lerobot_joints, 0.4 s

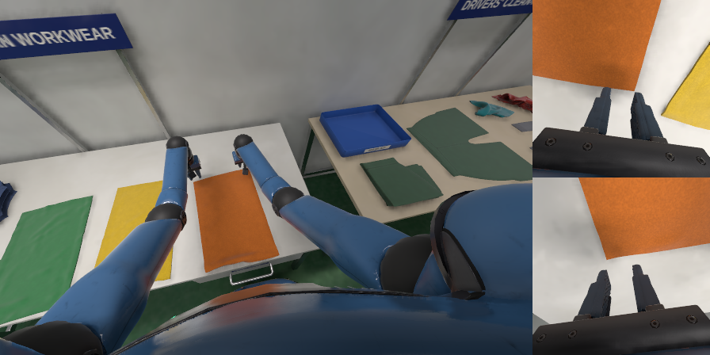R joints -18 42 49 -4 -71 12, 716 -29 894, 34 4 -94, -11 99 0, 33. L joints -1 43 50 -1 -87 8, 690 213 891, 8 1 -100, -12 99 0, 30. Torso joints 717. Base. Head -12 55. Camera 101 -15 1633, 56 -12 -82, -21 -98 0
{"right_j1.pos": -17.6, "right_j2.pos": 41.7, "right_j3.pos": 49.4, "right_j4.pos": -3.9, "right_j5.pos": -71.4, "right_j6.pos": 11.6, "right_grip.pos": 35, "left_j1.pos": -0.5, "left_j2.pos": 42.6, "left_j3.pos": 49.6, "left_j4.pos": -0.8, "left_j5.pos": -87.4, "left_j6.pos": 7.6, "left_grip.pos": 32, "t1.pos": 717.5, "forward.pos": 0.0, "left.pos": 0.0, "turn_left.pos": 0.0, "pan.pos": -12.1, "tilt.pos": 55.0}

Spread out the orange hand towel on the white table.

{"right_j1.pos": -17.6, "right_j2.pos": 41.4, "right_j3.pos": 51.4, "right_j4.pos": -3.9, "right_j5.pos": -73.1, "right_j6.pos": 11.5, "right_grip.pos": 35, "left_j1.pos": -0.5, "left_j2.pos": 42.4, "left_j3.pos": 51.5, "left_j4.pos": -0.8, "left_j5.pos": -89.3, "left_j6.pos": 7.6, "left_grip.pos": 32, "t1.pos": 680.1, "forward.pos": 0.0, "left.pos": 0.1, "turn_left.pos": 0.0, "pan.pos": -12.1, "tilt.pos": 55.0}
